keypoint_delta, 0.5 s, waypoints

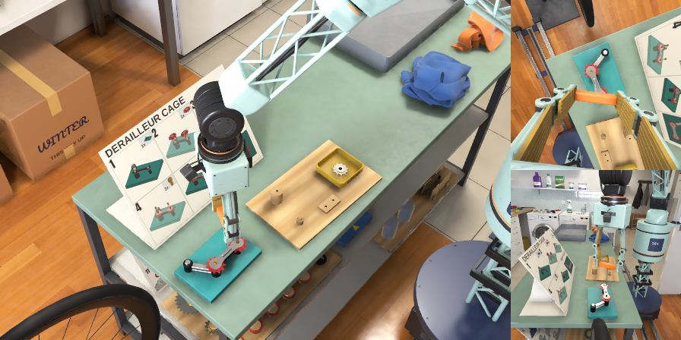R -59 1179 848, 1 100 0, -33 0 94, 78. Camera 1385, 1 77 64, 100 -1 0

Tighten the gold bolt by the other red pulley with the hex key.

R492500491537500556461500444
